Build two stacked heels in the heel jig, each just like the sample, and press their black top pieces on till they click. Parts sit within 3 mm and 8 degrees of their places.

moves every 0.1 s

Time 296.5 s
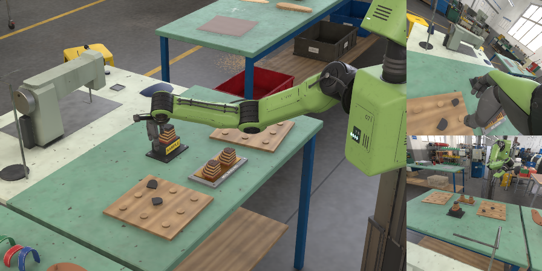C530 R456756686500600504476496597049t515514625i524579625m506579626r490540566e534724668

R500507500e500507500
R500514500e500515500
R500519500e500520500
R500523500e500521500
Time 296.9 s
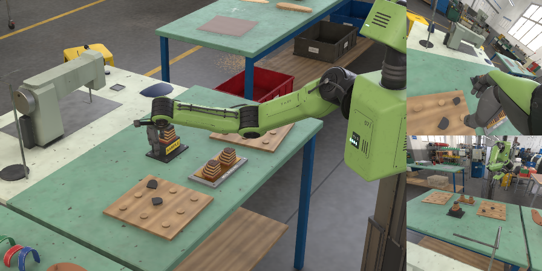C530 R456761686500600504476496597049t515514625i524579625m506579626r490540566e535729668

R500524500e501522500
R500524499e501522500
R500522499e500521500
R500520500e500520500
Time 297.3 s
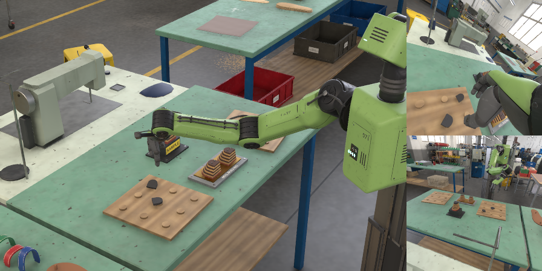C530 R456772686500600504476496597049t515514625i524579625m506579626r490540566e535739668

R500519500e500520500
R500519500e500520500
R500520500e500520500
R500520500e500520500
